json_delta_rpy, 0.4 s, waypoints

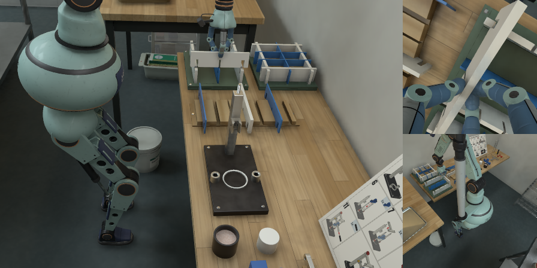R 413 4 908, 0 -16 -99, 6 99 -16, 4, tips 0 -14 146, 7 6 144, -3 6 145. Base. Camera 156 -1203 1556, 14 76 -64, 99 -12 7

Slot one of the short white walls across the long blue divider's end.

{"arm": {"position": {"x": 0.0, "y": -0.1, "z": -17.9}, "rotation": {"roll": 0.0, "pitch": -0.1, "yaw": 0.0}, "grip": 0.18, "thumb": {"thumb_x": 0.0, "thumb_y": 26.3, "thumb_z": -17.1}, "index": {"index_x": -25.9, "index_y": -17.2, "index_z": -23.0}, "middle": {"middle_x": 27.8, "middle_y": -19.3, "middle_z": -27.0}}, "base": {"forward": 0.0, "left": -0.2, "turn_left": 0.0}}
